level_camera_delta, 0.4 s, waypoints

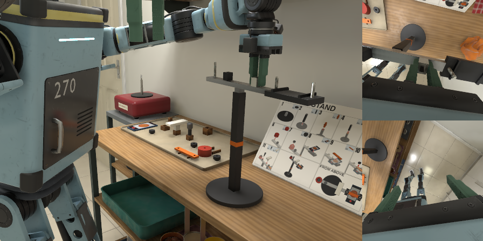R -58 3 568, 0 100 0, -22 0 -98, 110. L 206 126 834, 1 100 1, 51 0 -86, 20. Base. Camera 498, 0 27 96, 100 0 0

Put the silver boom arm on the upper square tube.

R500500500500500500500 L500510500500500500480 B500500500
